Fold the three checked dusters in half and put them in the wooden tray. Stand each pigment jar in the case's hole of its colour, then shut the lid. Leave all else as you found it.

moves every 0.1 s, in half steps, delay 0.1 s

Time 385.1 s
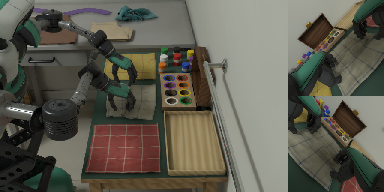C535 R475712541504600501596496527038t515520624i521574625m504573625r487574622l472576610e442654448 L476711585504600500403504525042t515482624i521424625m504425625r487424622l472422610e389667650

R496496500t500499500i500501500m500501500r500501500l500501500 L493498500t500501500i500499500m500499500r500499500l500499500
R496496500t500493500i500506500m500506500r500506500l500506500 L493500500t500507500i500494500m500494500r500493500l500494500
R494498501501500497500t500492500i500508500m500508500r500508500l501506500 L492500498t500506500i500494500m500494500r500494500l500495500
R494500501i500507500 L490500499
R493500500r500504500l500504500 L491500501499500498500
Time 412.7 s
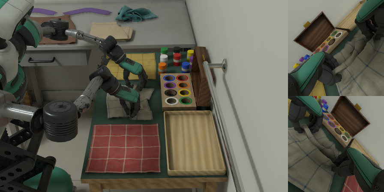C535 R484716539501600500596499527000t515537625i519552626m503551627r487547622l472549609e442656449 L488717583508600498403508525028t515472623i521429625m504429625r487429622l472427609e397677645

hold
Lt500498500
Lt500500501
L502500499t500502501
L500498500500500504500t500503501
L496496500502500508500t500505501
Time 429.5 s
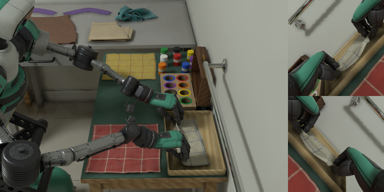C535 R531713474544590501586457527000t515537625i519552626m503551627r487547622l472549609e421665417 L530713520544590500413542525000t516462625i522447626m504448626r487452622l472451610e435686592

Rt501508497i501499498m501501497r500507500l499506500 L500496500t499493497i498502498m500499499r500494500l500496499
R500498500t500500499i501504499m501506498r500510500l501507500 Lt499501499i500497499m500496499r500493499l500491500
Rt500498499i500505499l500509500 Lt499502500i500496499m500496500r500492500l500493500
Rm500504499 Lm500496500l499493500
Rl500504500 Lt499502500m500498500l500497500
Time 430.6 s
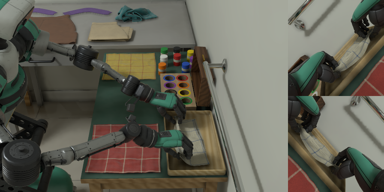C535 R531712474542591501587459527013t515533624i521561625m504561625r487561622l472563609e422664417 L530713519542591500412541525012t515466624i521440625m504440625r487439622l472437609e436685592

R498492501501500509500t500495500i500505500m500505500r500505500l500505500 L500492500501500509500t500506500i500495500m500495500r500494500l500494500
R498492501499500510500i500503500m500503500l500503500 L498492501501500509500t500502500i500498500m500498500r500498500l500498500
R497488499499500510500t500494500i500505500m500505500r500506500l500505500 L498490501501500509500t500506500i500494500m500494500r500494500l500494500
R497488499501500509500t500497500i500503500m500503500r500503500 L496488500499500510500t500502500i500498500m500498500r500498500l500498500
R496488498501500509500t500495500i500505500m500505500r500505500l500505500 L495488499499500510500t500507500i500494500m500494500r500494500l500494500
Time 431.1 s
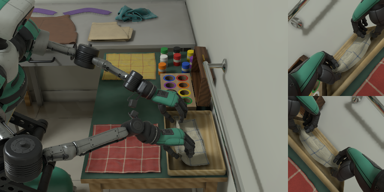C535 R530710474534594500590467527026t515526624i521567625m504567625r487568622l472569609e423661418 L530711520534594501409533525023t515472625i521434625m504434625r487433622l472431609e437682591

R496486500499500510500t500497500m500503500r500503500 L493484500501500509500t500502500i500498500m500499500r500498500l500499500
R491480501499500510500t500494500i500505500m500505500r500505500l500505500 L491482501501500509500t500507500i500494500m500494500r500494500l500494500
R489476502502500511500t500497500i500503500m500503500r500503500l500503500 L489478502501500509500t500502500i500498500m500498500r500498500l500498500
R487474501502500511500t500496500i500503500m500503500r500503500l500503500 L487474501502500511500t500505500i500495500m500495500r500496500l500495500
R486470499501500509500 L486470499500500512500
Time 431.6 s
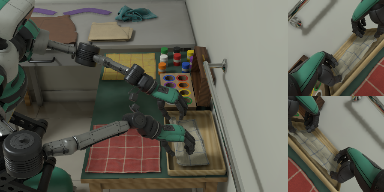C535 R528706474526597501593475527037t515521624i521573625m504573625r487574622l472575609e424657418 L527707520526597501406525525035t515478625i521428625m504428625r487427622l472426609e439679590

R479470496499500510500 L480470498499500510500i500498500
R476472495499500510500e493478492 L477474497501500509500
R483482498 L483482498
hold
hold
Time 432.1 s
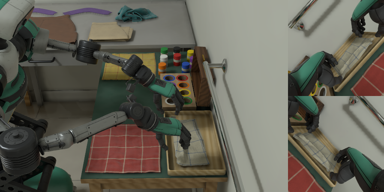C535 R523700473519598500594482527040t515519624i521574625m504574625r487575622l472576609e422654416 L523701519519598501405518525040t515481625i521426625m504426625r487426622l472423609e439677590

hold
hold
hold
R498498501
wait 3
R492496498 L493496500
R482494497501500502500 L483494498499500503500
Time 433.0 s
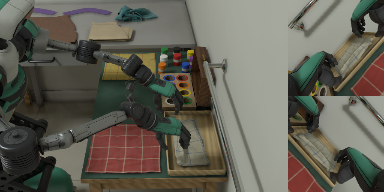C535 R523700473519598500594482527040t515519624i521574625m504574625r487575622l472576609e422653416 L523701519519598501405518525040t515481625i521426625m504425625r487426622l472423609e439677590

R469490495500500504500 L468492498500500504500
R458490495501500506500 L456490496499500505500e499500514
R447490492500500507500 L448492493500500507500
R441494490500500507500 L442494492500500507500
R439494491500500507500 L439494491500500507500
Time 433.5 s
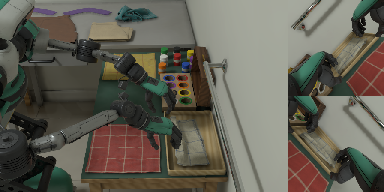C535 R513698471515599500595486527040t515519624i521574625m504574625r487575622l472576609e415653410 L512699518515599500404514525040t515481625i521426625m504425625r487426622l472423609e439678593

R439496491500500507500 L438496492500500507500
R439500491500500507500 L440500493501500506500
R442504492501500506500 L442504492501500506500
R442512492501500506500 L442512492501500506500
R442518492501500506500 L442518492500500507500e492510509
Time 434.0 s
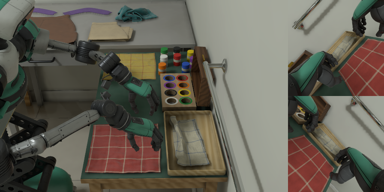C535 R497698469510600500596490527040t515519624i521574625m504574625r487575622l472576609e405653404 L497699515510600500403509524040t515481625i521426625m504425625r487426622l472423609e437682595

R445526493499500505500 L443526494
R447530492499500505500 L446530494500502504500
R450534494 L452534493
R458532495 L459530494500500504500
R468526498501500502500 L469524495
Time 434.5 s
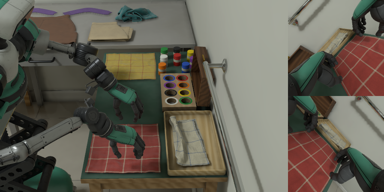C535 R483706467506600500596494527040t515519624i521574625m504574625r487575622l472576609e395654400 L483707513506600500403506525040t515481625i521426625m504425625r487426622l472423609e434686598

R480516498 L480516498
R490508499 L490508499
hold
hold
hold
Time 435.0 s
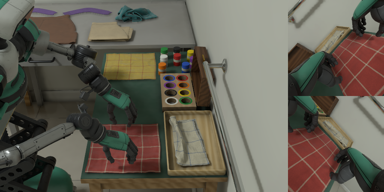C535 R480709467505600500596495527040t515519624i521574625m504574625r487575622l472576609e393654400 L479710513505600500403505525040t515481625i521426625m504425625r487426622l472423609e433688598

R501502502t500502500 L501502502t500499500m500501500l500501500
R502508503t501507499i500498500m500498500r500498500l501499500 L504508502499500498500t500498500i500502500m500502500r500501500l500502500
R502514503502500499500t500501500i500501500m501500500 L505514504t501494499m500501500
R502516503502500496500t500506499i500497500m500498500r500497500l500498500 L507518505498500497500t500498500m500502500r500502500l500502500
R502518503t500499501i500499501 L507518505498500497500t500496500i500501500r500502500
R503518505501498497500t500502500i500499500m500499500l500498500 L507518505498500497500t500491498i500504499m500503499r500502500l500502500
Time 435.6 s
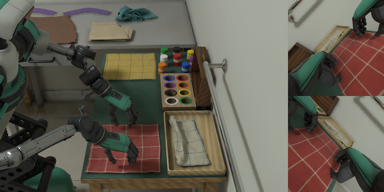C535 R480712467507600501596493527034t515524624i521573625m504573625r487572622l472575609e393655400 L480713514507600499403507525035t515477624i521428625m504427625r487427622l472425609e431689600

R503514505t501508499i500496500m500497500 L507514505t500498500i500501500m500501500
R502510503502500499500t500501500i500498500m500499500 L505510504499500498500t500502500m500501500
Rt500508498i500494499m500498499 L501504502i500499501
R500502500t499495501i500501500m500500501
L500500500
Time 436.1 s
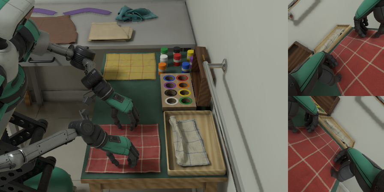C535 R481715468508600502596492527025t515529623i521568625m504570625r487572622l473574609e394656400 L482716515508600498403508525032t515476624i521429625m504429625r487428622l472427609e430690601

Rm500501501
hold
hold
R497506499t500499500 L500504500t500501500m500499500l500499500
R497510499 L500510500
R500510500 L500510500
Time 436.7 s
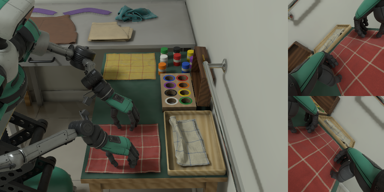C535 R481716468508600502596492527033t515523624i521571625m504571626r487572622l473574609e394656400 L482717515508600498403509525033t515477624i521429626m504429625r487428622l472426609e430691601

hold
R500502500
Rt501500500
hold
hold
L500502500t500501501
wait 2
R503502501t502499500i500501500r500501500l500501500 L503504501t501502500i500499500r500499500
R507502500t502499501m500501500 L505504501
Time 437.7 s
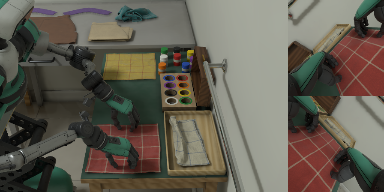C535 R481716468508600502596492527034t514522624i521571625m504571626r487572622l473574609e394656400 L482717515508600498403508525034t515477625i521429626m504428625r487428622l472426609e430691601

R512502500t502499501 L510504501
R513502499 L514504501
R516504500 L519504501
R519504501t500504499 L521504500
R521506500t500507499 L522504501499500498500t499495500
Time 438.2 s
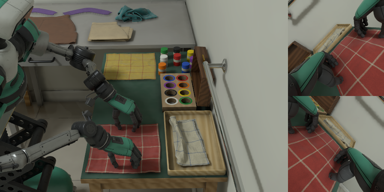C535 R484716468507600502596492527041t516516625i521572625m504572626r487572622l472574609e397657401 L484717515508600499403508525041t516484625i521428626m504428625r487428622l472426609e431691600

R521506500t499508499 L522506501t498493500e505494501
R521504500t499509499e511498503 L522506501t498491499
R520504498501500497500t499510499e512494505 L522506501t498490499
R517504497t499510498 L519506501t498488499
R512504500 L512506500t499489499
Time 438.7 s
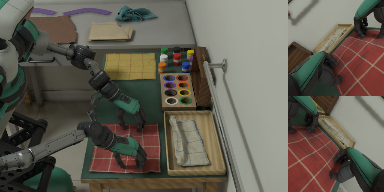C535 R488716468508600503596492527036t516521625i521572625m504572626r487573622l472574609e400656402 L488717515508600498403508525040t515483625i521428626m504428625r487428622l472426609e432689599

R509504499t498507499 L510504501t499488498
R504502500
Rt499503500 Lt500492498
Rt499502500
Rt499501500 Lt500499500
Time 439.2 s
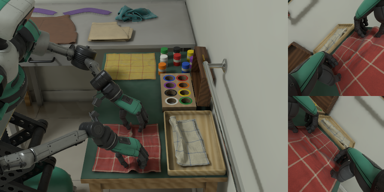C535 R489717468508600503596491527032t515525624i521572625m504572626r487573622l472574609e400656402 L490718515508600498403509525029t514472623i521428626m504428625r487428622l472426609e432689599

Rt499500500 Lt500501501
L500500500t500502501
R500498500498500504500t499499500 L498498501500500504500t501503501
R497496499498500508500t499498500 L497496499502500508500t501505501
R494496501499500510500 L495496499503500510500t501506501
R489498502496500509500t500497500 L490498499503500510500t500504500
R487500501497500506500 L488500500
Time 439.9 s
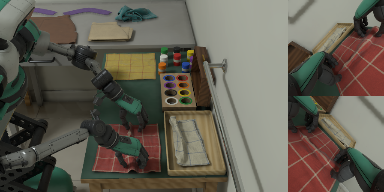C535 R488716468503600501596497527033t514524624i521572625m504572626r487573622l472574609e402655403 L489717515503600500403503525034t515477624i521428626m504428625r487428622l472426609e433689598

R487502501t501502500i500498500m500496499r500496500l500498500 L488500500499500503500t500496500i500504500m500502500r500503500l500503500
R490502499t501504500i500496500m500494499r500494500l500496500 L491502501i500506500m500505500r500506500l500505500
Ri500496500l500495500 Li500506500
Rt500503500i500496500m500495500r500494500l500495500 L497500499t500496500i500506500m500505500r500506500l500505500
Rt500503500i500496500m500496500r500494500l500495500 Lt500496500i500506500m500505500r500506500l500505500
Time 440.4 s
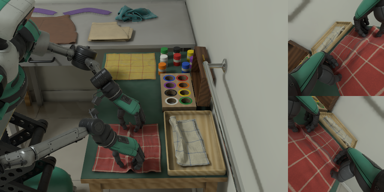C535 R485716468501600500596499527026t515526624i521568625m504567625r487567622l472570609e401655403 L487717515501600499403501525025t515474624i521434626m504433625r487433622l472430609e432689598

Ri500496500m500496500r500494500l500495500 Lt500496500i500506500m500505500r500506500l500506500
Rt500503500i500495500m500496500r500494500l500494500 Lt500496500i500506500m500505500r500506500l500506500
Rt500503500i500495500m500496500r500494500l500494500 Lt500496500i500506500m500505500r500506500l501506500
Rt500503500i500495500m500496500r501494500l500494500 Lt499495500i500506500m500505500r500506500l501506500
Rt500504500i500495500m500496500r501494500l500494500 Lt499495500i500507500m500505500r500506500l500506500
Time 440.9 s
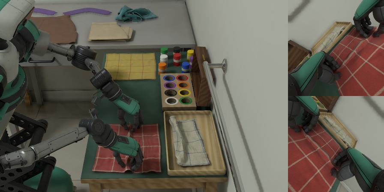C535 R485717468501600500596499527016t515530624i521561625m504561625r487558622l472562610e401655403 L486717515501600500403501525011t516468624i521443626m504440625r487442622l472439609e432689598

Rt500504500i500495500m500496500r500494500l500494500 Lt500495500i500507499m500505500r500506500l500505500
Rt500504500i500495500m500496500r500494499l500494500 Lt500495500i500507499m500505500r500506500l500505500
Rt500504500i500495500m500496500r500494499l501494500 Lt500495500i500506498m500505500r500506500l500506500
Rt500504500i500495500m500495500l501494500 Lt500494500m500505500r500505499l500506500
Rt500504500i500494500m500495500r500497500 Lt500492500m500505500
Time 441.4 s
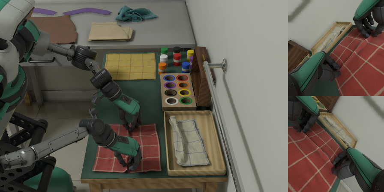C535 R485717468501600500596499527004t515535624i521554626m504555625r488549621l472553610e401655403 L486717515501600500403501525000t515463625i521449626m504448625r487451622l472448610e433689598

Rt500504500i500494499m500495500 Li500502500m500505500
Rt500505500i500494498m500495500 Lt501487496i499507498m500503499
Rt500505500m500496500 Lt502478492i498514495m501508497
Rt500507500i500496499 Lt503470488i498517493m501509495
Rt500508498i499496499m500498499 Lt503470489
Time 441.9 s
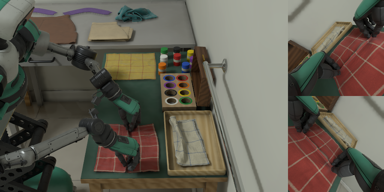C535 R485717468501600500596499527000t515537625i522551626m504549626r488547621l473549610e401655403 L486717515501600500403501525000t514461626i521449626m504450626r487453621l472451609e433689598

Rt501516494i498490496m501495497
Rt502524490i498485494m501492496
Rt502526489
Ri498485494
hold
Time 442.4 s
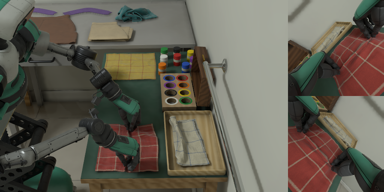C535 R485716468501600500596499527000t516539625i523550626m504547625r488547621l473549610e401655403 L486717514501600499403501525000t514460626i519448626m504450627r487453621l472451609e433689598

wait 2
R499498498 L501498502
R499496498 L501496502
R500490500 L501492502
R502486499 L500486500
R502480499 L498480501500502500500
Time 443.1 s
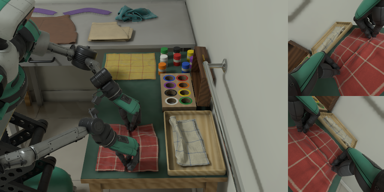C535 R485715468501600500596499527000t516539625i522550626m504547626r488547621l473549610e401655402 L487716515501600500403501525000t514460626i519448626m504450627r487453621l472451609e433688598

R502478499500502500500 L498476501
R500474500 L501474502
R500470500 L500470500502502499500
R502466499 L500466500
R504464500499502498500 L500464500
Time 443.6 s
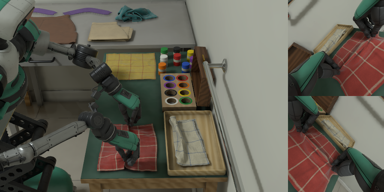C535 R486709468501600500597499526000t516539625i522550626m504547625r488547621l473549610e400654402 L487710515501600500403501526000t514460626i519448626m504450627r487453621l472451609e435686597

R504462500 L501462502
R503460501 L501458502e511476498
R506456499501500497500 L503458501501500497500
R509456499 L505454501
R512454500500498496500 L508454502500500496500
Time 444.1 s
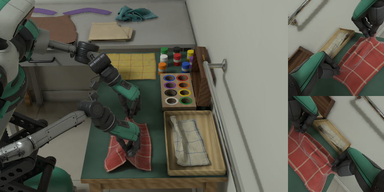C535 R487698468502600500597498525000t516539625i522550626m504547625r488547621l473549610e401652403 L487699515502600500403502526000t514460626i519448626m504450627r487453621l472451609e437681596

R515450503500498493500 L514450504499500494500
R518450503500498493500 L516452504500500493500
R521452504499498491500 L521452504501498490500
R524458502499498491500 L523458503501498490500
R527464503499500491500 L524464505499498491500
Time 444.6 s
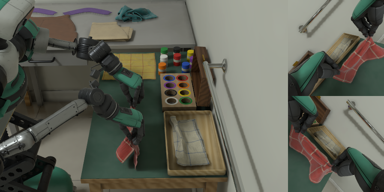C535 R492686469509600500596492527000t516539625i522550626m504547625r488547621l473549610e403649404 L492687515509600500404509525000t514460626i519448626m504450627r487453621l472451609e439675594

R527472503501500490500 L525474504499500491500
R528480504501500490500 L528480504499500491500
R530486503499500491500 L530484503501500490500
R534488503498500489500e514490508 L533488504500500488500
R539490503500500488500e514492508 L537490504498500489500
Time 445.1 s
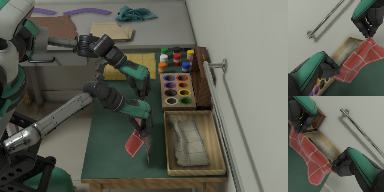C535 R500680470516599500595484527000t516539625i522550626m504547625r488547621l473549610e407648406 L499681516517599501404516525000t514460626i519448626m504450627r487453621l472451609e440672594

R541490504500500488500 L541490506498500489500
R544492504499500491500 L545492506501500490500
R546492503500500488500 L547492505501500490500
R548492502500500488500 L549492504500500488500
R548494502500500488500 L549494504500500488500e503490498
